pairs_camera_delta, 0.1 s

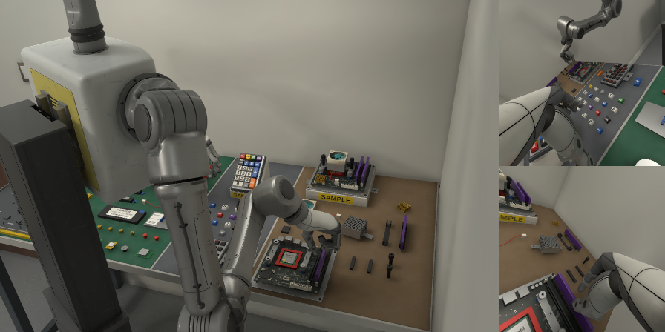R 188 215 1191, 12 85 51, 99 -15 3, 6, tips 16 35 134, 17 66 135, 7 47 78, -11 44 71. L -162 7 1484, 8 86 51, -76 -28 59, 104, tips 9 10 133, 25 -112 135, 7 -113 135, -11 -113 131. Base. Camera 880, -7 -86 -51

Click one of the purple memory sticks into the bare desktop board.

R: position x=+1 y=+0 z=+0 rotation rx=-0.7 ry=-23.8 rz=-12.9 grip=+1 thumb thumb_x=+0 thumb_y=+0 thumb_z=+0 index index_x=+0 index_y=+0 index_z=+0 middle middle_x=+0 middle_y=+0 middle_z=+1 ring ring_x=+0 ring_y=+0 ring_z=-1 | L: position x=+0 y=+0 z=-1 rotation rx=+0.1 ry=-0.1 rz=+0.1 | base forward=+0 left=+0 turn_left=+0.0
